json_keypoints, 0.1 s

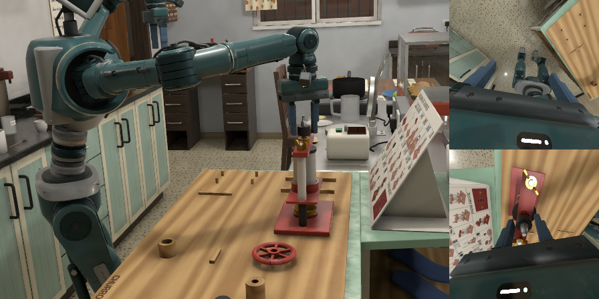R 491 -484 1124, 1 0 -100, -98 20 -1, 41. L 316 157 1295, 0 0 -100, 0 -100 0, 110. Base. Camera -119 -1615 1442, 33 91 -27, 93 -35 -6
{"right": {"points": [490.1, -483.6, 1244.4, 520.7, -489.6, 1124.7, 461.2, -477.5, 1124.2]}, "left": {"points": [315.8, 157.2, 1414.7, 316.0, 91.9, 1294.8, 315.8, 221.9, 1294.5]}, "base": [0.0, 0.0, 0.000]}

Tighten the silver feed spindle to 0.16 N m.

{"right": {"points": [490.3, -485.1, 1244.4, 520.3, -476.7, 1124.7, 461.8, -492.5, 1124.2]}, "left": {"points": [315.9, 157.2, 1414.4, 316.1, 91.9, 1294.5, 315.9, 221.9, 1294.3]}}
